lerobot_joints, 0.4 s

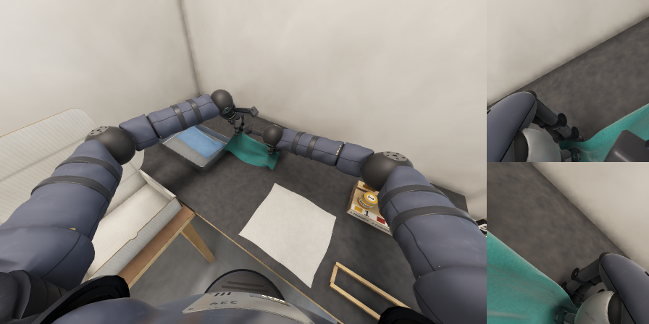R joints 73 17 -92 72 -142 74 -92, 664 -81 877, 1 0 -100, 93 -37 1, 4, tips 15 38 123, 23 57 125, 6 58 125, -10 41 62, -22 40 56. L joints 78 24 -80 74 54 -62 42, 687 76 975, 0 0 -100, -97 23 0, 0, tips 14 -38 124, 25 -48 125, 6 -50 125, -10 -43 56, -22 -42 51. Torso joints 729. Base. Head 5 50. Camera 127 7 1436, 64 6 -77, 9 -100 0
{"right_j1.pos": 73.0, "right_j2.pos": 16.7, "right_j3.pos": -91.7, "right_j4.pos": 72.2, "right_j5.pos": -142.2, "right_j6.pos": 74.1, "right_j7.pos": -92.1, "right_grip.pos": 4, "right_thumb_x.pos": 15.5, "right_thumb_y.pos": 38.0, "right_thumb_z.pos": 123.4, "right_index_x.pos": 23.0, "right_index_y.pos": 56.8, "right_index_z.pos": 125.1, "right_middle_x.pos": 6.4, "right_middle_y.pos": 57.8, "right_middle_z.pos": 124.5, "right_ring_x.pos": -9.9, "right_ring_y.pos": 40.5, "right_ring_z.pos": 61.9, "right_little_x.pos": -21.6, "right_little_y.pos": 39.7, "right_little_z.pos": 56.0, "left_j1.pos": 77.8, "left_j2.pos": 23.6, "left_j3.pos": -80.5, "left_j4.pos": 74.5, "left_j5.pos": 54.2, "left_j6.pos": -62.2, "left_j7.pos": 41.9, "left_grip.pos": 0, "left_thumb_x.pos": 14.4, "left_thumb_y.pos": -38.1, "left_thumb_z.pos": 124.5, "left_index_x.pos": 25.1, "left_index_y.pos": -48.5, "left_index_z.pos": 125.1, "left_middle_x.pos": 6.2, "left_middle_y.pos": -50.0, "left_middle_z.pos": 125.1, "left_ring_x.pos": -10.2, "left_ring_y.pos": -43.0, "left_ring_z.pos": 56.2, "left_little_x.pos": -21.9, "left_little_y.pos": -41.8, "left_little_z.pos": 51.1, "t1.pos": 729.1, "forward.pos": 0.0, "left.pos": 0.0, "turn_left.pos": 0.0, "pan.pos": 4.9, "tilt.pos": 49.9}

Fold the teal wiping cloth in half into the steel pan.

{"right_j1.pos": 74.9, "right_j2.pos": 20.3, "right_j3.pos": -92.0, "right_j4.pos": 79.4, "right_j5.pos": -141.7, "right_j6.pos": 73.5, "right_j7.pos": -95.2, "right_grip.pos": 0, "right_thumb_x.pos": 16.6, "right_thumb_y.pos": 53.8, "right_thumb_z.pos": 117.5, "right_index_x.pos": 22.0, "right_index_y.pos": 49.3, "right_index_z.pos": 122.1, "right_middle_x.pos": 5.4, "right_middle_y.pos": 49.6, "right_middle_z.pos": 121.4, "right_ring_x.pos": -9.9, "right_ring_y.pos": 41.4, "right_ring_z.pos": 59.1, "right_little_x.pos": -20.6, "right_little_y.pos": 40.6, "right_little_z.pos": 54.1, "left_j1.pos": 78.0, "left_j2.pos": 22.5, "left_j3.pos": -80.7, "left_j4.pos": 76.1, "left_j5.pos": 47.2, "left_j6.pos": -67.3, "left_j7.pos": 54.3, "left_grip.pos": 0, "left_thumb_x.pos": 17.5, "left_thumb_y.pos": -58.0, "left_thumb_z.pos": 116.9, "left_index_x.pos": 21.3, "left_index_y.pos": -39.7, "left_index_z.pos": 121.3, "left_middle_x.pos": 5.3, "left_middle_y.pos": -41.3, "left_middle_z.pos": 120.1, "left_ring_x.pos": -10.4, "left_ring_y.pos": -43.3, "left_ring_z.pos": 56.0, "left_little_x.pos": -21.4, "left_little_y.pos": -41.6, "left_little_z.pos": 51.3, "t1.pos": 729.1, "forward.pos": 0.1, "left.pos": 0.0, "turn_left.pos": 0.0, "pan.pos": 5.0, "tilt.pos": 49.9}
